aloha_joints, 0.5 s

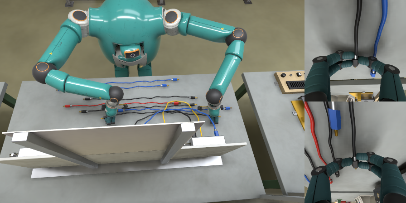R joints 105 46 -86 104 83 -95 67, 473 -133 29, 9 -33 -94, 97 24 1, 8, tips 0 -14 129, 12 9 130, -12 14 131. L joints 91 87 -87 100 77 -76 26, 492 467 6, 7 33 -94, -98 21 0, 8, tips 0 14 129, 12 -9 129, -12 -13 131. Torso joints 437. Base. Camera 825 58 931, -43 6 -90, 7 100 3
[1.584, 1.518, -1.520, 1.750, 1.339, -1.333, 0.453, 0.07, 0.000, 0.014, 0.129, 0.012, -0.009, 0.129, -0.012, -0.013, 0.131, 1.832, 0.809, -1.493, 1.815, 1.442, -1.664, 1.163, 0.07, 0.000, -0.014, 0.129, 0.012, 0.009, 0.130, -0.012, 0.014, 0.131, 0.437, 0.000, 0.000, 0.000]

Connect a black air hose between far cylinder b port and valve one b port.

[1.658, 1.632, -1.449, 1.865, 1.387, -1.396, 0.246, 0.00, 0.000, 0.000, 0.120, 0.012, 0.001, 0.124, -0.012, 0.002, 0.123, 1.921, 0.811, -1.431, 1.891, 1.480, -1.709, 0.996, 0.00, 0.000, 0.000, 0.120, 0.012, -0.001, 0.124, -0.012, 0.000, 0.124, 0.438, 0.000, 0.000, 0.000]
